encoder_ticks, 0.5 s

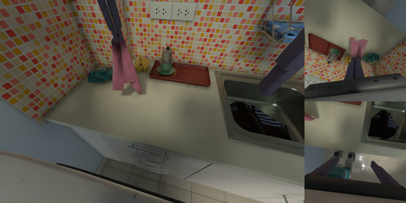R joints 154 43 -112 107 -40 102 -120, 318 -194 315, 0 0 -100, 0 -100 0, 128. L joints 136 41 -99 103 -78 98 -83, 475 210 309, 42 14 -90, -58 80 -15, 3. Torso joints 361. Base. Head 14 49. Camera 146 19 427, 64 16 -75, 25 -97 0
3800,2538,779,3261,1590,3207,682,128,3592,2511,926,3217,1165,3166,1104,3,361,0,0,2048,2210,2603

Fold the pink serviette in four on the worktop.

3800,2538,779,3261,1590,3206,682,128,3594,2553,986,3269,1131,3106,922,3,361,0,0,2048,2209,2603
